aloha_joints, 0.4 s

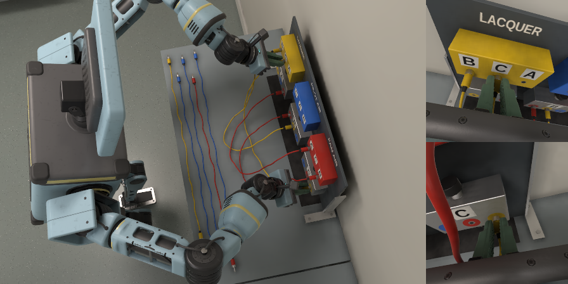R joints 124 36 -124 94 34 -45 -86, 689 -226 110, 80 1 -60, 0 -100 -1, 11. L joints 136 33 -117 95 53 -54 -98, 689 177 245, 81 0 -59, 0 -100 0, 11. Torso joints 444. Base. Camera 374 -565 1553, 3 36 -93, 98 -18 -3
[2.368, 0.570, -2.035, 1.667, 0.928, -0.947, -1.719, 0.10, 2.164, 0.635, -2.166, 1.648, 0.590, -0.787, -1.494, 0.10, 0.444, 0.000, 0.000, 0.000]

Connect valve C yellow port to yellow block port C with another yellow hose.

[2.369, 0.570, -2.036, 1.668, 0.933, -0.948, -1.727, 0.24, 2.159, 0.637, -2.164, 1.647, 0.583, -0.786, -1.491, 0.19, 0.444, -0.001, 0.000, 0.000]
